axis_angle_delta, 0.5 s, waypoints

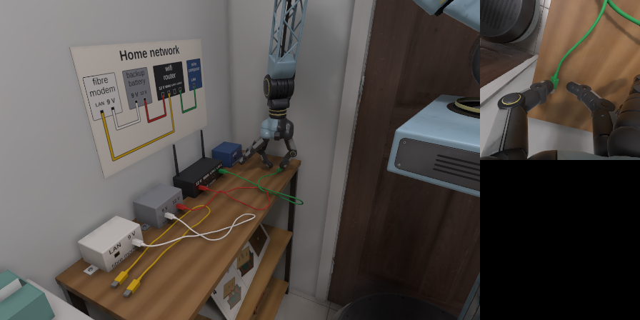R 597 -15 38, -1 0 -100, 84 55 -1, 22, tips 0 -24 176, 30 125 157, 0 22 179, -30 125 157. Camera 54 731 483, 63 -65 -43, -72 -69 -2

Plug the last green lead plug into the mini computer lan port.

position: 1.0 0.4 -0.3; rotation: 0.10 -0.58 0.81 0.1; gripper: 2.3; thumb: 0.0 0.0 -0.1; index: 0.0 0.0 0.0; middle: 0.0 0.0 0.0; ring: 0.0 0.1 0.0
